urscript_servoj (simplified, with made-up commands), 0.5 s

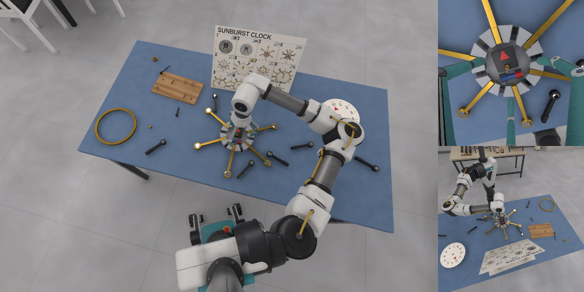R joints 92 52 -79 105 -92 98 37, 507 -193 877, 0 0 -100, -96 -27 0, 112, tips 0 -62 199, 54 31 200, -54 31 200. Torso joints 256. Base. Camera 140 -20 1753, 35 -8 -93, -22 -98 0
servoj([1.6063, 0.9159, -1.3814, 1.8381, -1.5975, 1.7065, 0.6466])
rq_move(92)
set_thumb([0.000, -0.062, 0.199])
set_index([0.054, 0.031, 0.200])
set_middle([-0.054, 0.031, 0.200])
set_torso([0.256])
set_base([0.000, 0.000, 0.0000])

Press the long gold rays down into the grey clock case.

servoj([1.6169, 0.9083, -1.3953, 1.8423, -1.5940, 1.6984, -0.2908])
set_thumb([0.000, -0.062, 0.200])
set_index([0.054, 0.031, 0.199])
set_base([0.000, 0.000, 0.0002])
